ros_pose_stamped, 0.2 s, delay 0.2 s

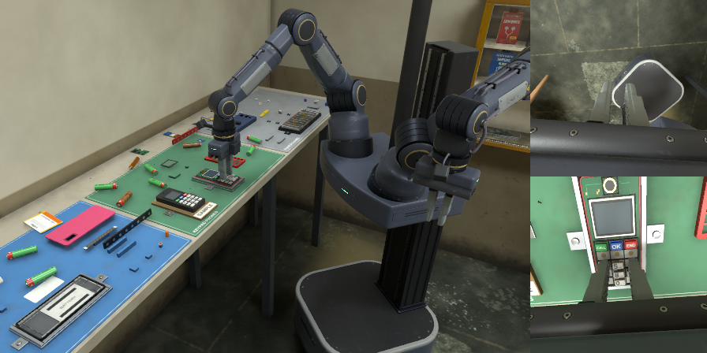R 520 -80 888, 0 0 -100, -71 -70 0, 23. L 200 473 1024, 0 0 -100, 58 -82 0, 15. Base. Camera 772 1070 1535, -27 -83 -49, -95 31 1
right_pose: {position: {x: 0.5199, y: -0.0801, z: 0.8884}, orientation: {x: 0.922, y: -0.387, z: -0.001, w: 0.002}}
right_gripper: {position: 0.0230}
left_pose: {position: {x: 0.2002, y: 0.4733, z: 1.0236}, orientation: {x: 0.953, y: 0.302, z: 0.001, w: 0.002}}
left_gripper: {position: 0.0151}
base: {forward: 0.0000, left: 0.0000, turn_left: 0.000}

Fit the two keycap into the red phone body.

right_pose: {position: {x: 0.5172, y: -0.0858, z: 0.9047}, orientation: {x: 0.922, y: -0.388, z: -0.001, w: 0.001}}
left_pose: {position: {x: 0.2000, y: 0.4732, z: 1.0237}, orientation: {x: 0.953, y: 0.302, z: 0.001, w: 0.002}}
base: {forward: 0.0000, left: -0.0001, turn_left: 0.000}
